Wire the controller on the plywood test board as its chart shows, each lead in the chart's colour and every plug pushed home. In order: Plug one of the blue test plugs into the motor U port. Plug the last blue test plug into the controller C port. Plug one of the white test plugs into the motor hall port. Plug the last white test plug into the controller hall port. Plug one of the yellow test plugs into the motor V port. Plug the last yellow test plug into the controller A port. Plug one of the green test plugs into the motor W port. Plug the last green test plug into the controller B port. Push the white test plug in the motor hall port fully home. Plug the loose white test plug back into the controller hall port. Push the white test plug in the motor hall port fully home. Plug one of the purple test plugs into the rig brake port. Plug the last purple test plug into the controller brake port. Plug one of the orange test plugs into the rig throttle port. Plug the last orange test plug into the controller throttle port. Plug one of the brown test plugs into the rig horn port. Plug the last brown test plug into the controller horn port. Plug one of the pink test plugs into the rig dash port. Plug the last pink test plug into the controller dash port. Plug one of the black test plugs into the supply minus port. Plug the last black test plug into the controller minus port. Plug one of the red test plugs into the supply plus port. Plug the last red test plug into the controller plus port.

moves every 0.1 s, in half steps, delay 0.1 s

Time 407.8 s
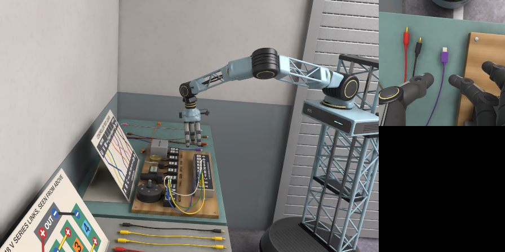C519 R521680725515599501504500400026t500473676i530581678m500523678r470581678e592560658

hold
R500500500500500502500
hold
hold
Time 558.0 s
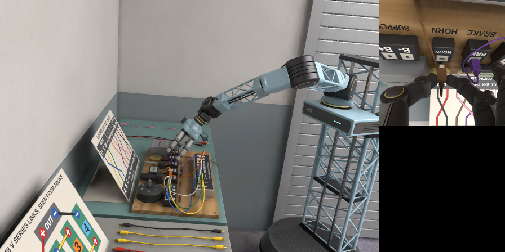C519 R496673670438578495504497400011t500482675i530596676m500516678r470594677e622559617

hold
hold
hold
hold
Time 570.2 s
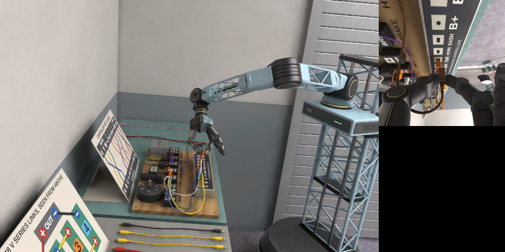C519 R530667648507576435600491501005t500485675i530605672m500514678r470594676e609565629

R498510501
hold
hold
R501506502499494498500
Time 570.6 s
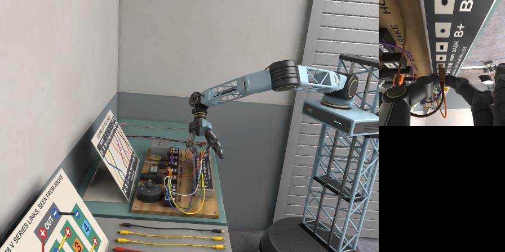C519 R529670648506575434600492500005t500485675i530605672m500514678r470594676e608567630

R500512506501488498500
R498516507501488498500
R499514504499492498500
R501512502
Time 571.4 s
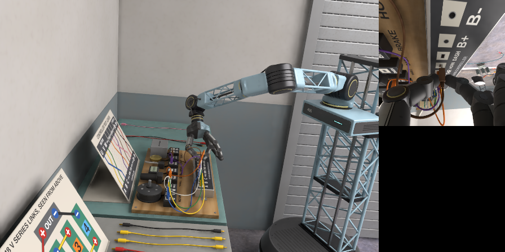C519 R529674649512575435599490508005t500485675i530605672m500514678r470594676e605571633

hold
hold
R502510499
R502516499
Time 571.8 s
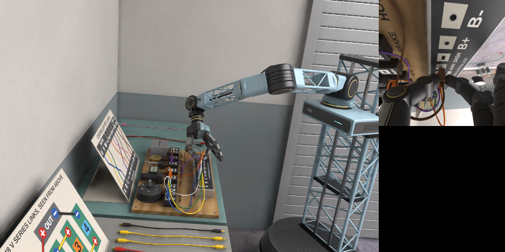C519 R529675649512575435599491508005t500485674i530605672m500514678r470594676e605571633

R502520499
R502522499
R502524499
R502524499e501520496
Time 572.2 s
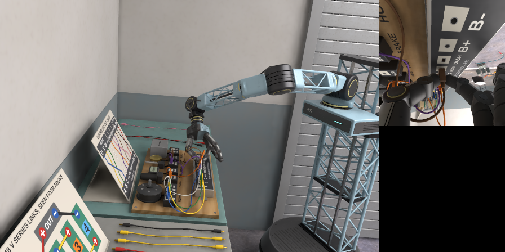C519 R529676649512575435599491508005t500486674i530605672m500514678r470594676e604572633

hold
R502520501
hold
hold
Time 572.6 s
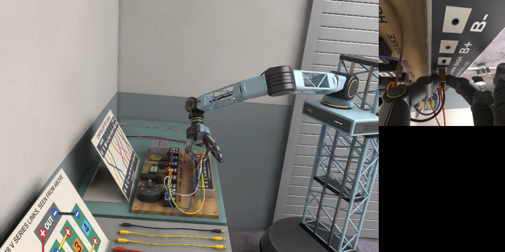C519 R529677648512575435599491508005t500486674i530605672m500514678r470594676e604574633

R502510501
R502500501
R502496501
R502494501
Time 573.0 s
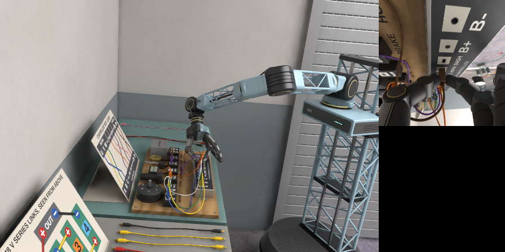C519 R529677648512575435599490508005t500486674i530605672m500514678r470594676e605573633

hold
R501494502
hold
hold
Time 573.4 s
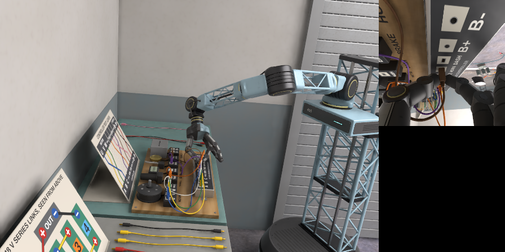C519 R529676649512575435599490508005t500485674i530605672m500514678r470594676e605573632

R501502502
R501508502
R502514501
R502518501
R502518501
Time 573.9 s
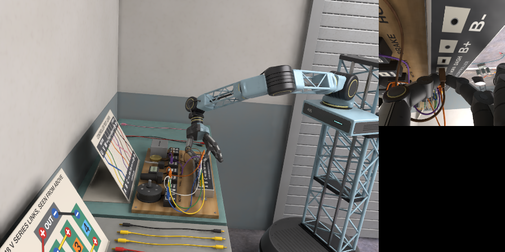C519 R529677649512575435599491508005t500486674i530605672m500514678r470594676e605573633

hold
hold
R502512501t500510496i500501499m500481492
R502506501t500499500i500501500m500499500
R502504499m500501500
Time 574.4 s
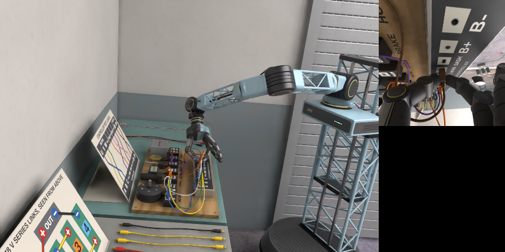C519 R529677649512575435599491508005t500486674i530604673m500515678r470594676e604573633

R502504499i500502499
R502502501t500500499
R501498502t500499500m500501500r500502499
R500494506t500495500i500503498m500505500r500506498
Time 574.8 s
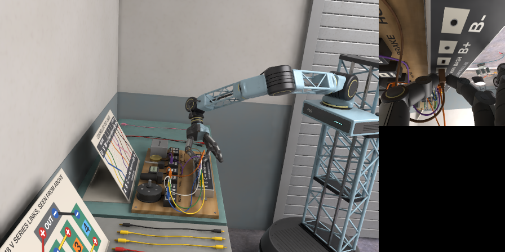C519 R529677649512575435599490508010t500483675i530606672m500516678r470594676e605573633

R499490511t500493501i500510493m500507500r500518491
R497480519t500493501m500505500r500520489
R495468528t500496501i500509494m500502500r500518488
R495452545502502499500i500507495r500514490
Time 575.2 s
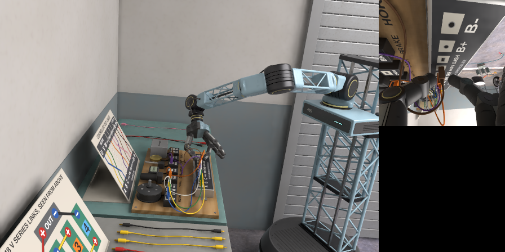C519 R528674652512575435599490508022t500477675i530614666m500522678r470612667e604571634

R497442561502504499500i500505495r500510492e489454528
R504438569503508497500i500506495e489436536
R511442574505510495500i500507494r500503497e492442533
R515448573507512494500e495462522
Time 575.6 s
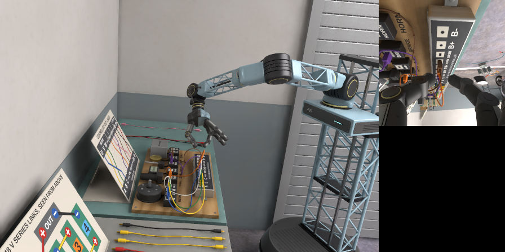C519 R528663663510576436599490504022t500476676i530619661m500522678r470623659e602562639

R513452567507512494500
R511460557505510495500e497466521
R510470545505508497500e497452530
R507482527503504497500e500460523
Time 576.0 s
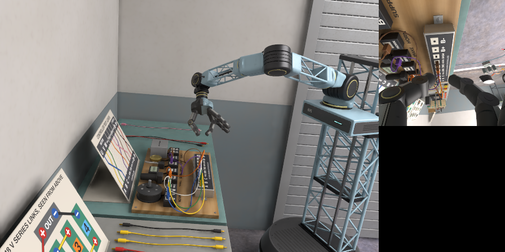C519 R531652679507578438599486494023t500476676i530623658m500522678r470624657e601553644

Re499480513
hold
hold
R500500500
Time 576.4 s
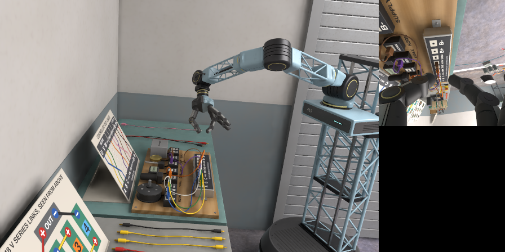C519 R532650681507579439599485493023t500476676i530623658m500522678r470624657e601548647

R501500502
R498502507502502499500
R495506514503504497500
R493510522505508495500
R490514534506510492500e487504520
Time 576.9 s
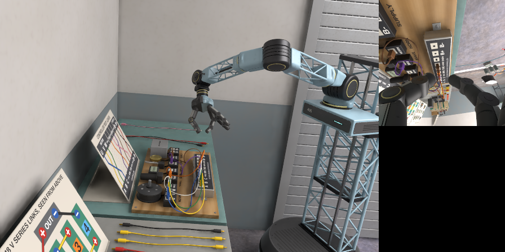C519 R531651683507580440598484490023t500476676i530623658m500522678r470624657e601548648

R486516543510512489500e482506527
R485518554512516489500e479508532
R483522562513518486500e479510537
R482524573515522486500e476512541
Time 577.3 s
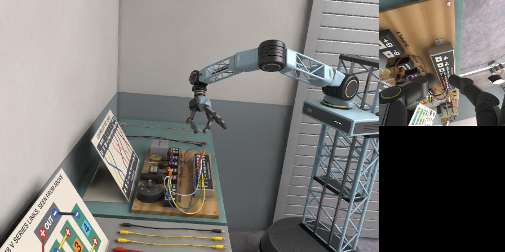C519 R529655693508583445595477479023t500476676i530623658m500522678r470624657e597550653

R482528581517524485500e473514546
R481530587518526483500e474514550
R483530595520528482500e473516555
R484530603521530484500e473518557
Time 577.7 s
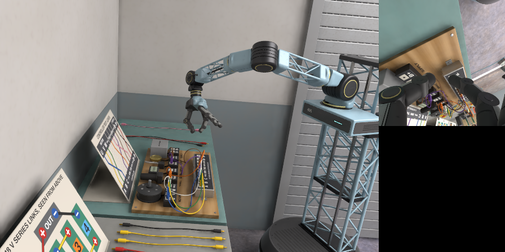C519 R525661711510588454586469459023t500476676i530623658m500522678r470624657e591553664

R485530609521530486500e474518560
R486532613523532486500e476516566
R487530615523532486500e478520566
R489526617524534488500e480520565
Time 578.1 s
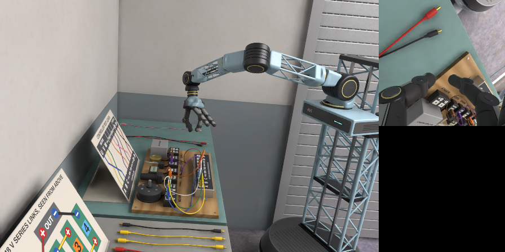C519 R522668735512593466569468436023t500476676i530623658m500522678r470624657e585557678

R493526617524534490500e482518567
R496526619523532492500e485514570
R497524616523532492500e489514567
R500520612521532493500e489520563
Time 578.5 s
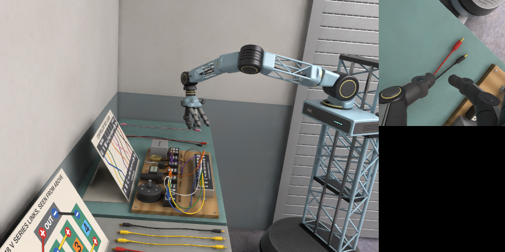C519 R520674761513597478548475416023t500476676i530623658m500522678r470624657e581561693

R501518607521530494500e491518562
R502518603520528497500e496514557
R504514596518526497500e498512554
R506512585518524497500e498514546
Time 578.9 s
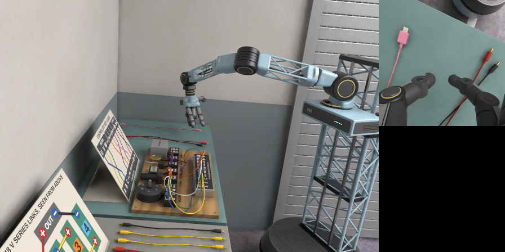C519 R521678784514598489527486405023t500476676i530623658m500522678r470624657e580565707

R506510577516522500500e500508539
R505510567513518501500e501508537
R504506557510514499500e503508528
R505506544510512499500e502504522
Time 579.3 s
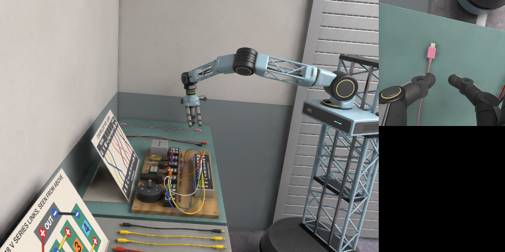C519 R522680801514599497512495401023t500476676i530623658m500522678r470624657e579568718

R504504532508510500500
R502500522504506501500
R501500512
hold
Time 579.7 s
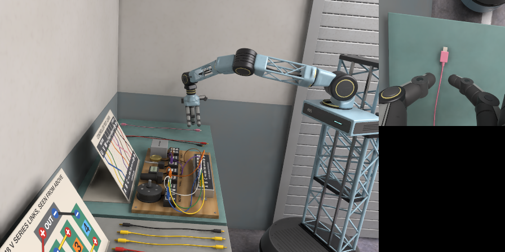C519 R523681807514599500506500400023t500476676i530623658m500522678r470624657e580569722

hold
hold
hold
R499522496500508500500t500503500m500496499
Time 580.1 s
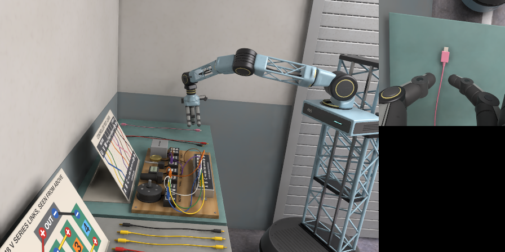C519 R523681807514599501506500400023t500476676i530623658m500522678r470624657e580569722

R498544494501516502500t500505500m500494499
R497554495501514502500m500494500
R499544496500506500500t500505500m500495500
R499528498500502500500t500505500m500496500
